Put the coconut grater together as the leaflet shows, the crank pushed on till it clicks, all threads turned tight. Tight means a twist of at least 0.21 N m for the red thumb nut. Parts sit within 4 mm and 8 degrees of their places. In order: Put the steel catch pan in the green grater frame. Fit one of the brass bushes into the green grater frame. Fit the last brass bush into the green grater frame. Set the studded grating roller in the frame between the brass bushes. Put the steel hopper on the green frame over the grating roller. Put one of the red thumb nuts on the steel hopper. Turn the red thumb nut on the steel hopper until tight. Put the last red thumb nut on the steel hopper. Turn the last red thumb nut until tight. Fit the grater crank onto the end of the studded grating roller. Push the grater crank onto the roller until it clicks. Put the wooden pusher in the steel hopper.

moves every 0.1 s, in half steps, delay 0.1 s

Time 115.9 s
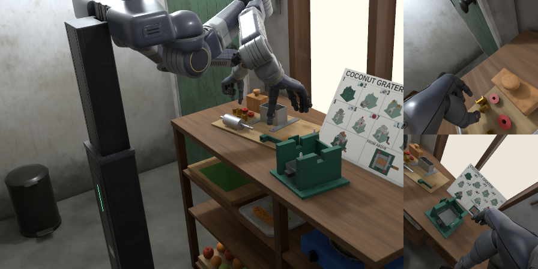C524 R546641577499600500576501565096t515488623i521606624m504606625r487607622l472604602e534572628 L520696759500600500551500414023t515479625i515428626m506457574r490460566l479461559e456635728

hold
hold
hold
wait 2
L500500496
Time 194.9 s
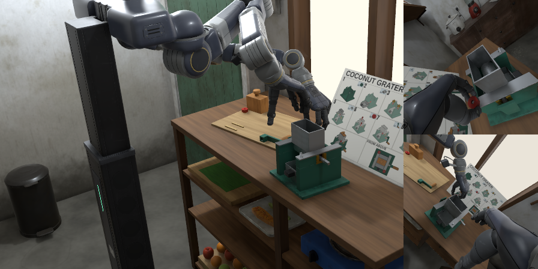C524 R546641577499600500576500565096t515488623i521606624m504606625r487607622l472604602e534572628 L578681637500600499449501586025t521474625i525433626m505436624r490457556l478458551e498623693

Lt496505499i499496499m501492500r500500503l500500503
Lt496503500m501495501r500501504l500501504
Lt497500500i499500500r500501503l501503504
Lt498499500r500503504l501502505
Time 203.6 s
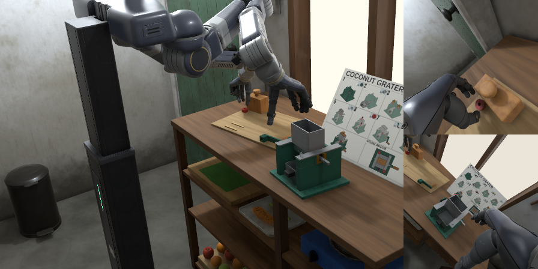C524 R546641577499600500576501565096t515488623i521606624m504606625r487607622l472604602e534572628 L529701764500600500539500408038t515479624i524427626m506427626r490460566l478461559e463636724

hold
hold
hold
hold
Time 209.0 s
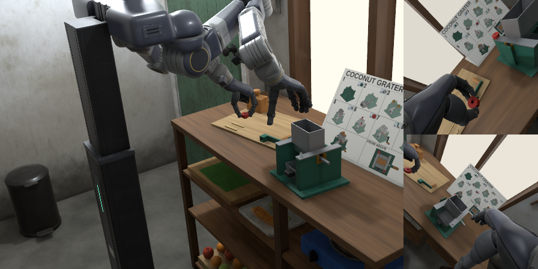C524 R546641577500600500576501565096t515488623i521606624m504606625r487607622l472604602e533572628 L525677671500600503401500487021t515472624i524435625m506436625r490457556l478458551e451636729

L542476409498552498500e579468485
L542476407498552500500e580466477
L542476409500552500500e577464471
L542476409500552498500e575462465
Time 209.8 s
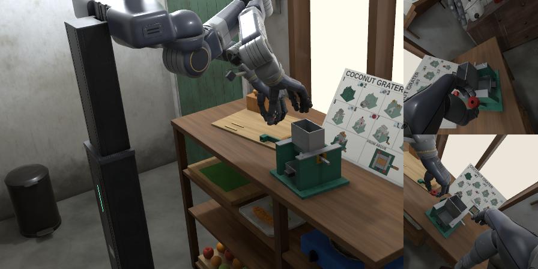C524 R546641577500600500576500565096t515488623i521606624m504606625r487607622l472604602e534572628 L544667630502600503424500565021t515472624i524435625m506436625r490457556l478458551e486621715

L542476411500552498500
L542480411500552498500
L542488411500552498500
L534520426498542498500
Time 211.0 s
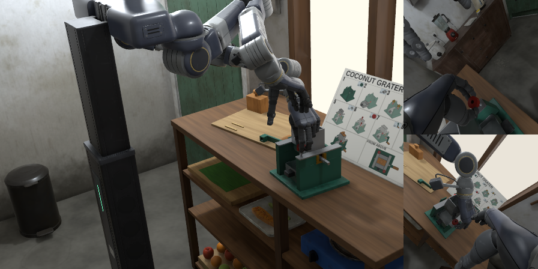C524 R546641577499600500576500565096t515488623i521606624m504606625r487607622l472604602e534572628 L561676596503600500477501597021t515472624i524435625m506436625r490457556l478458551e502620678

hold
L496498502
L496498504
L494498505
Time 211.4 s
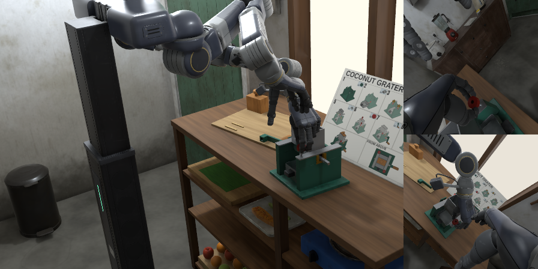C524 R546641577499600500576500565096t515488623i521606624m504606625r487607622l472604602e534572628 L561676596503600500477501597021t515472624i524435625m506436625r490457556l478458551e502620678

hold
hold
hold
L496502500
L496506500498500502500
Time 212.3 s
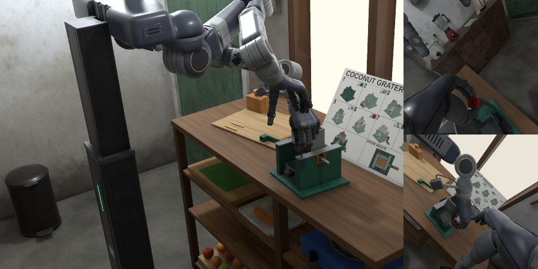C524 R546641577499600500576500565096t515488623i521606624m504606625r487607622l472604602e534572628 L560678597501600499477502597021t515471624i524435625m506436625r490457556l478458551e502622677

L496510500
L496510500
L496506500
L498506502
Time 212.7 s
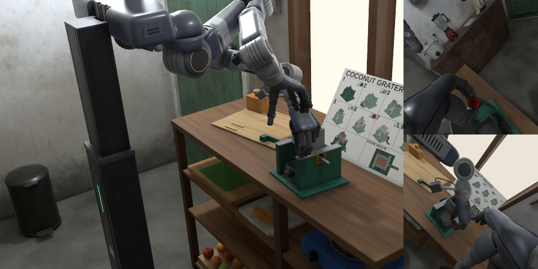C524 R546641577499600500576500565096t515488623i521606624m504606625r487607622l472604602e534572628 L560680596501600498477502597021t515471624i524435625m506436625r490457556l478458551e501623677

L498498502
hold
hold
hold
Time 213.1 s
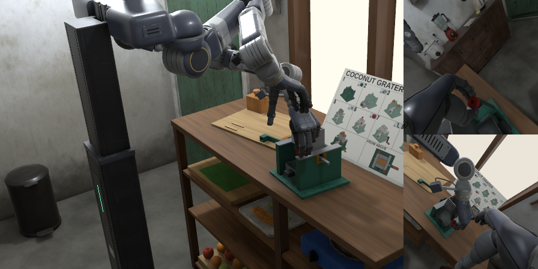C524 R546641577499600500576500565096t515488623i521606624m504606625r487607622l472604602e534572628 L560680596501600499477502597021t515471624i524435625m506436625r490457556l478458551e501622677

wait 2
Lt501493498i500503499m500504499
Lt500499500i500501500m500501500
Lt500502500i500499500m500499500
Lt500503500i500497500m500497500
Lt500504500i500496500m500496500
Li500496500m500496500
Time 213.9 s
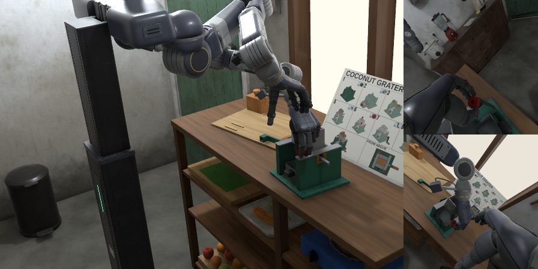C524 R546641577499600500576500565096t515488623i521606624m504606625r487607622l472604602e534572628 L560680597501600499477502597026t515474624i524432625m507434626r490457556l478458551e501622677

Lm500496500r500501501l500500501
Li499499500r500502504l501502503
Lt500501500r500501503l500501503
Lr500502506l501502505
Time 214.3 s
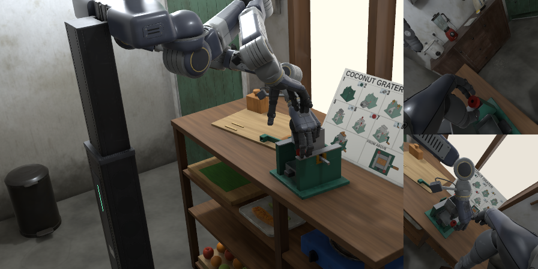C524 R546641577499600500576500565096t515488623i521606624m504606625r487607622l472604602e534572628 L560680597501600499477502597033t515476624i524429626m507429626r490458558l478459553e501622677

Lr500501504l500501503
Lr500500504
Lr500500502l500500502
Lr500500502
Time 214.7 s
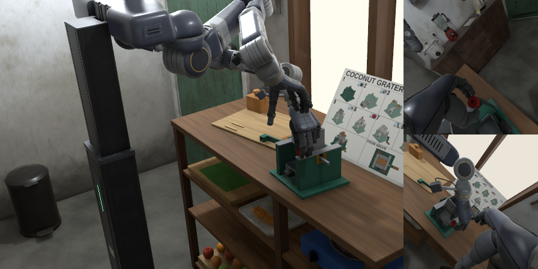C524 R546641577499600500576500565096t515488623i521606624m504606625r487607622l472604602e534572628 L560680597501600499477502597033t515477624i523429626m507429626r490459564l478461557e501622677

Lr500500502
L496498498r500500502l501500502
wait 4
Ri501500500r500492501l500499501
Ri502500500m501500500r500462496l502480507
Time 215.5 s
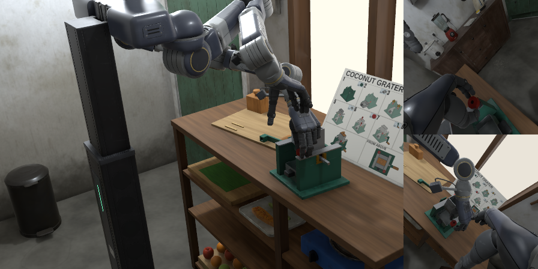C524 R546641577499600500576500565096t515488623i521606624m504606625r487607622l472604602e534572628 L560680596501600499477502597033t515477624i523429626m507429626r490459566l479461560e501622677

Ri502500500m502500500r502437471l505448498
Rm502500500r502446450l507437471
Rr502473451l505458452
Rr501495473l502486464
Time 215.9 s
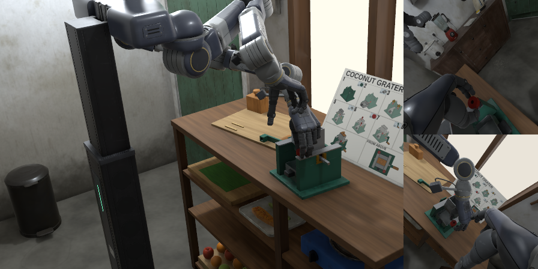C524 R546641577499600500576500565096t515488623i523606624m506606625r489541584l478542589e534572628 L560680596501600499477502597033t515477624i523429626m507429626r490459566l479461560e501622677

Rl500501482
Rr500501497l500501496
Rr500500498l500501497 L498486502500498500500
Rr500500499l501500498 L496462502500496500500
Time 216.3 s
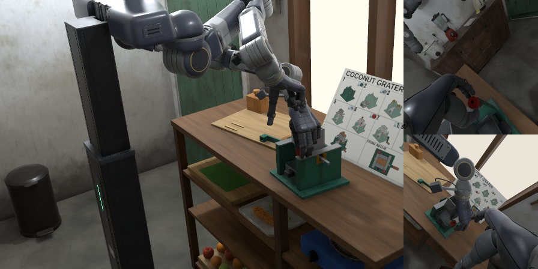C524 R546641577499600500576500565096t515488623i523606624m506606625r490540567l478539561e534572628 L560680596501600499477502597033t515477624i523429626m507429626r490459566l479461560e501622677

L488442515500490500500
L470434538500478500500
L453442562500472500500e483482599
L440462579500470500500
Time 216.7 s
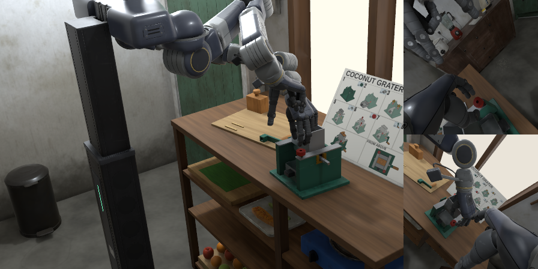C524 R546641577499600500576500565096t515488623i523606624m506606625r490540566l479539560e534572628 L558669600501600499468502595033t515477624i523429626m507429626r490459566l479461560e501619686

L435478584500470500500
L433482584500470502500
L433482584500470502500e443502585
L433482584500470502500e437498582
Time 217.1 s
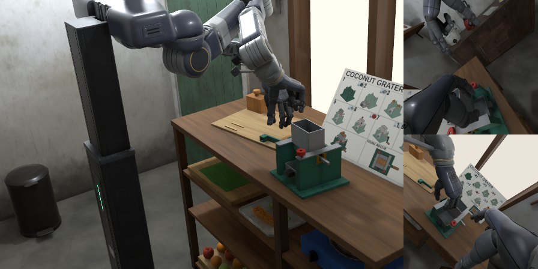C524 R546641577499600500576500565096t515488623i523606624m506606625r490540566l479539560e534572628 L544663618502600499447502585033t515477624i523429626m507429626r490459566l479461560e492619708

L435482586500470502500e430502574
L435482586502470502500e425506567
L435484586502470502500e418506561
L435484586500470502500e410504556
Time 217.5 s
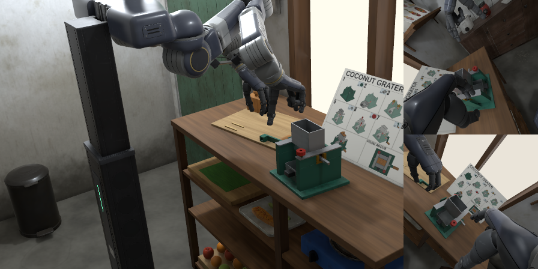C524 R546641577499600500576500565096t515488623i523606624m506606625r490540566l479539560e534572628 L528658640502600499427502568033t515477624i523429626m507429626r490459566l479461560e471620729

L435482586500470502500e405502547
L435482586502470502500e400500541
L435484586502470502500e391496534
L437484586500470502500e382494525
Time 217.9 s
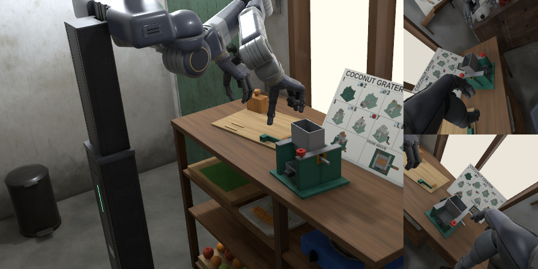C524 R546641577499600500576501565096t515488623i523606624m506606625r490540566l479539560e534572628 L514654659502600499413502549033t515477624i523429626m507429626r490459566l479461560e447621739

L437482586500470502500e375490514
L435482586500470504500
L435482586502470502500
L437482584502470502500
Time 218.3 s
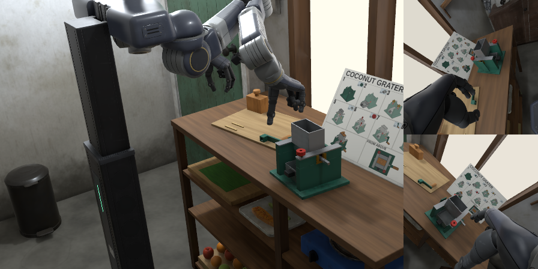C524 R546641577499600500576500565096t515488623i523606624m506606625r490540566l479539560e534572628 L502651676501600499405502530033t515477624i523429626m507429626r490459566l479461560e425619740

L437482584500470502500
L437482586500470502500e368482438
L441484581500472502500e386482432
L444484577500474502500
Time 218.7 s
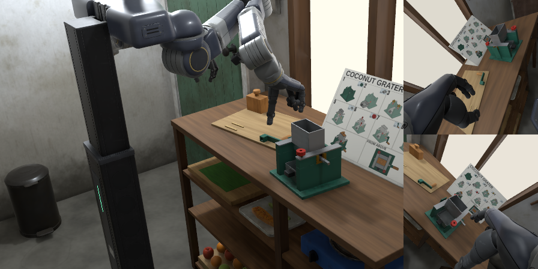C524 R546641577499600500576500565096t515488623i523606624m506606625r490540566l479539560e534572628 L488647695501600500400501507033t515477624i523429626m507429626r490459566l479461560e393617730

L451484568502476502500e450552429
L464488552502482500500e515628432
L472494537500486500500e548630446
L475494531500488502500e544586465
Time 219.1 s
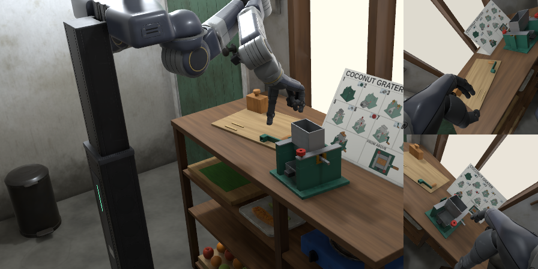C524 R546641577500600500576500565096t515488623i523606624m506606625r490540566l479539560e533572629 L477644710501600500401501490033t515477624i523429626m507429626r490459566l479461560e383629713

L477494529500488502500e536552476
L475494529500488502500e528538483
L470492536500486502500e525530485
L465490544500484502500e521524488
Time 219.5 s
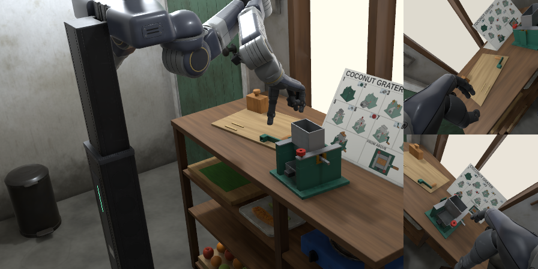C524 R546641577499600500576501565096t515488623i523606624m506606625r490540566l479539560e533572629 L471642718501600500402501479033t515477624i523429626m507429626r490459566l479461560e392646705

L472492533500488500500e513514492
L487496511500494500500e504504500
Le502498504
hold
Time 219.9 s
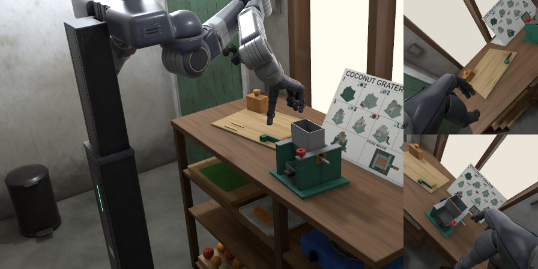C524 R546641577499600500576501565096t515488623i523606624m506606625r490540566l479539560e533572629 L467641724501600499404500472033t515477624i523429626m507429626r490459566l479461560e393648703

hold
hold
hold
L502500496
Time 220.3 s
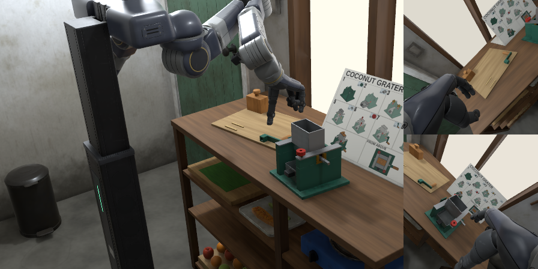C524 R546641577500600500576500565096t515488623i523606624m506606625r490540566l479539560e533572629 L467641724500600500404500472033t515477624i523429626m507429626r490459566l479461560e393648704

hold
hold
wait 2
R500500496
R502500496500502500500
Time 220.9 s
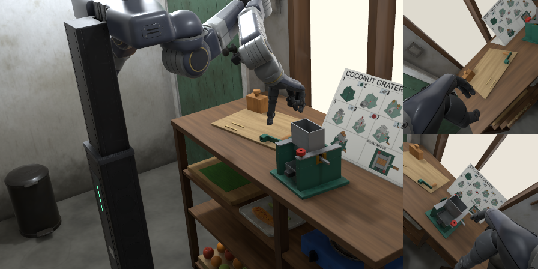C524 R546641577500600500576500565096t515488623i523606624m506606625r490540566l479539560e533572629 L467641724500600500404500472033t515477624i523429626m507429626r490459566l479461560e393648704

R504502496500504500500e501512506
R506504495498504500500e499518508
R509504493498504500500e501520506
R511504491498506498500e501520508
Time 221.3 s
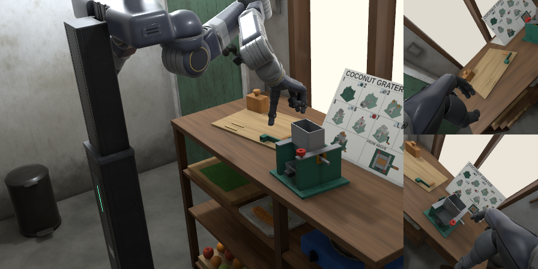C524 R547641577499600499578501563096t515488623i523606624m506606625r490540566l479539560e534574629 L467641724500600500404500472033t515477624i523429626m507429626r490459566l479461560e393648703

R511504491498508498500e501526508
R513506490498508498500e501530508
R515508490498510498500e499532508
R517508490498510498500e499538508
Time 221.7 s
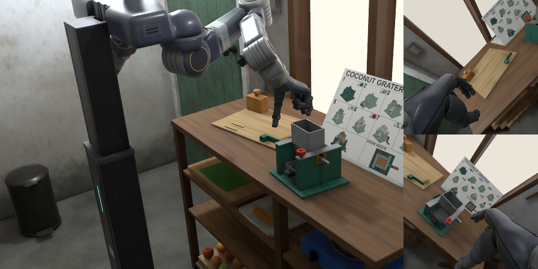C524 R550643575500600497582502558096t515488623i523606624m506606625r490540566l479539560e534580631 L467641724500600500404500472033t515477624i523429626m507429626r490459566l479461560e393648703

R519506490498510498500e499542506
R521508492498510498500e495546511
R521510494500510496500e495548511
R523510493500510496500e494554505
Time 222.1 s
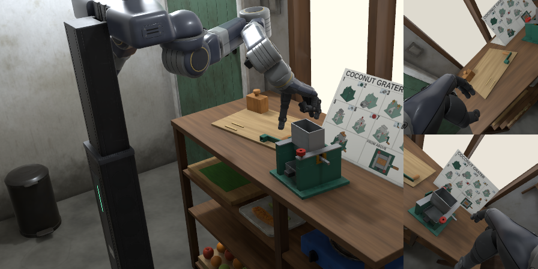C524 R556645573502600495586501550096t515488623i523606624m506606625r490540566l479539560e533591633 L467641724500600500404500472033t515477624i523429626m507429626r490459566l479461560e393648704

R523510493500510496500e492560503
R523512493500510496500e490560501
R526512495499510494500e486560500
R526514499501508494500e484562500
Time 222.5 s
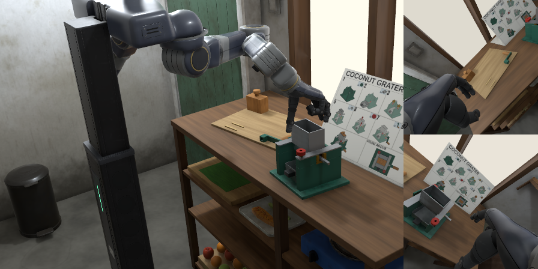C524 R561647572504600495590499544096t515488623i523606624m506606625r490540566l479539560e532601633 L467641724500600500404500472033t515477624i523429626m507429626r490459566l479461560e393648703

R525514503504508496500e480568498
R523516506506508495500e477572494
R521518508506506495500e473572491
R519518510506504495500e470570485
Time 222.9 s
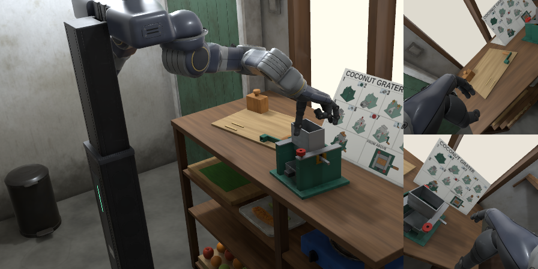C524 R567651574507600498592494538096t515488623i523606624m506606625r490540566l479539560e526620632 L467641724500600500404500472033t515477624i523429626m507429626r490459566l479461560e393648704

R517520512508504497500e468572481
R516524516512502497500e463574476
R512526519512500499500e461574472
R506528521514500502500e456572467
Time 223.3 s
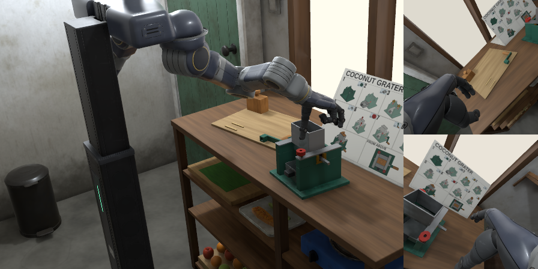C524 R571656578508600505593490536096t515488623i523606624m506606625r490540566l479539560e518637627 L467641724500600500404500472033t515477624i523429626m507429626r490459566l479461560e393648703

R503528524516500502500e453570461
R499526526516498502500e451566455
R497522530519494504500e454564449
R500512538520488502500e459558438
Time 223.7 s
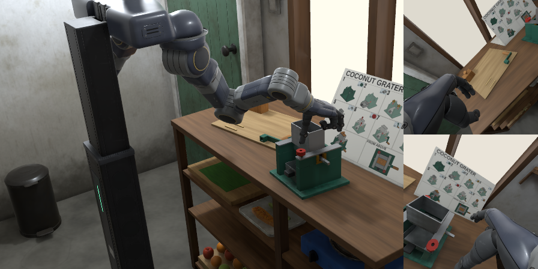C524 R572661584506599516592489537096t515488623i523606624m506606625r490540566l479539560e510648620 L467641724500600500404500472033t515477624i523429626m507429626r490459566l479461560e393648703

R503492546522478496500e468550433
R508470553519470490500e483536438
R510458555514466484500e498522450
R506454554510464481500e507514459
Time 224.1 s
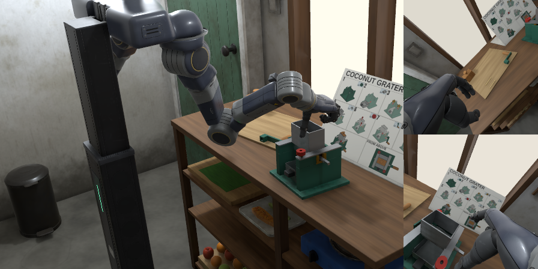C524 R573658596505595530583479551096t515488623i523606624m506606625r490540566l479539560e504659606 L467641724500600500404500472033t515477624i523429626m507429626r490459566l479461560e393648704

R500454552508464481500e512510462
R494456551508464483500e512506464
R485462548506462485500e510506463
R475470545505462487500e508506461
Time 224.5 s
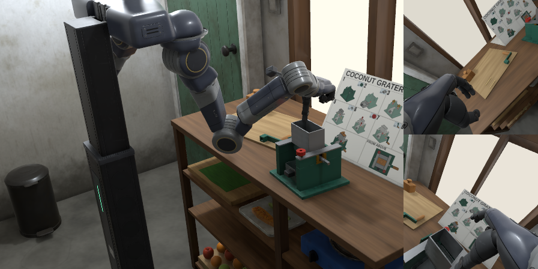C524 R572647610508592538559465573096t515488623i523606624m506606625r490540566l479539560e507662595 L467641724500600500404500472033t515477624i523429626m507429626r490459566l479461560e393648703

R467478544505462491500e506508461
R460484543506460495500e506506461
R454488539506460497500e504504461
R449494534506460499500e500504462
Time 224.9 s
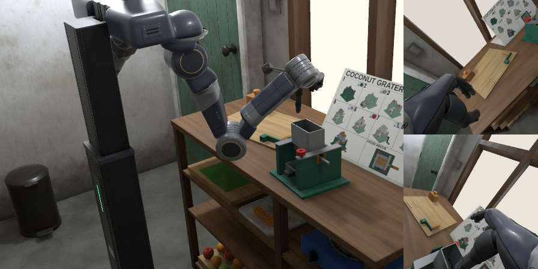C524 R565644619501591542536461585096t515488623i523606624m506606625r490540566l479539560e508663589 L467641724500600500404500472033t515477624i523429626m507429626r490459566l479461560e393648704

R445500530504460504500e498504464
R441502527503462508500e498502464
R440502523501466512500e500500466
R444504518496472517500e504498467
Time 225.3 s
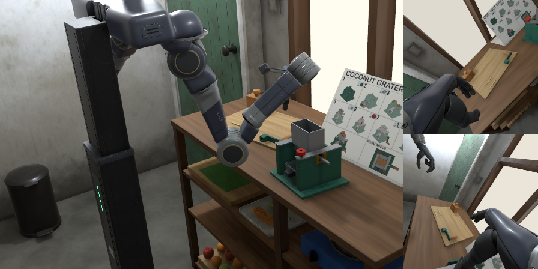C524 R550644627483589541509460591096t515488623i523606624m506606625r490540566l479539560e507664578 L467641724500600500404500472033t515477624i523429626m507429626r490459566l479461560e393648703

R451506515489482523500e511496469
R459508513477494527500e519492468
R469510510465506530500e527488469
R479514506457518529500e533482468
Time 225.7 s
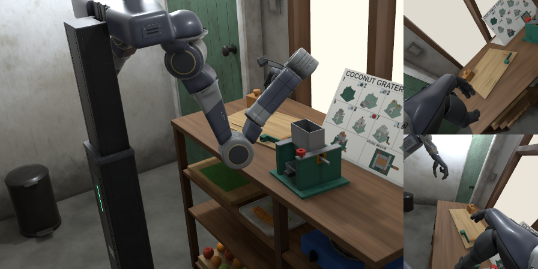C524 R540646629462589524510478597096t515488623i523606624m506606625r490540566l479539560e511662571 L467641724500600500404500472033t515477624i523429626m507429626r490459566l479461560e393648704

R488516503453530525500e535480468
R494518501452538521500e535478470
R500520498454542517500e535476470
R506522495455546511500e533474470
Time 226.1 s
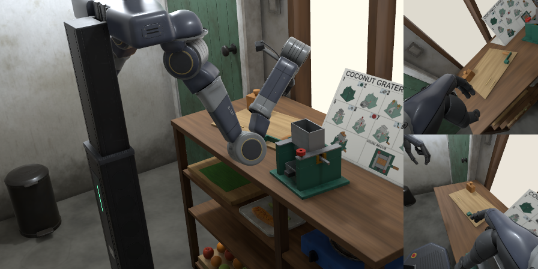C524 R538650629450587504537517591096t515488623i523606624m506606625r490540566l479539560e519657564 L467641724500600500404500472033t515477624i523429626m507429626r490459566l479461560e393648704

R509524493458548507500e531474470
R511524489462550504500e529474471
R510524485466550500500e527472471
R512526483467550496500e525470469
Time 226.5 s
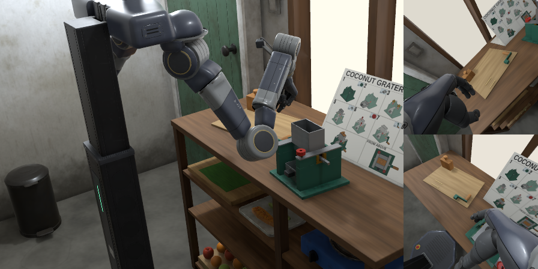C524 R541656627447585497565543562096t515488623i523606624m506606625r490540566l479539560e525651558 L467641724500600500404500472033t515477624i523429626m507429626r490459566l479461560e393648704

R516526480471548493500e523470471
R518526478475548491500e521470471
R517524474477548489500e519470472
R519522472478544486500e517472474
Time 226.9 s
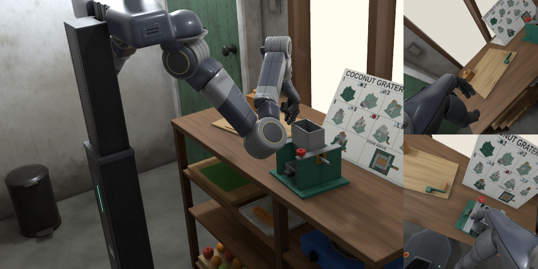C524 R544662623452588499585547526096t515488623i523606624m512604625r490540566l479539560e530645551 L467641724500600500404500472033t515477624i523429626m507429626r490459566l479461560e393648703

R522526461478546486500e515472474
R528528449480548486500m489506500e511474471
R537532433480550486500i497504499m485509500e507474471
R545536418478554486500i497506498m481513500e507474475
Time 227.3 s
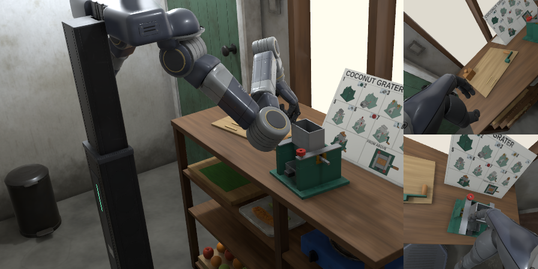C524 R546664624465594503594535502093t515488623i530598627m519594625r490540566l479539560e533638547 L465642726501600499404501471033t515477624i523429626m507429626r490459566l479461560e393648704

R508504483502498502500t500503501i496505499m483515500e505500508 B500500500
Rm482523500
Ri497502500m486523497
Rm485523496
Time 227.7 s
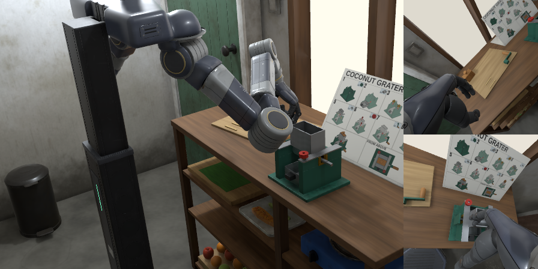C524 R546663622466594505594534508091t515490624i526602625m510591626r490540566l479539560e533638546 L467641723500600500404500472033t515477624i523429626m507429626r490459566l479461560e393648704

Rm484527495 L495502509
Ri499501499m484527494
Rm486527494
Rm487527493
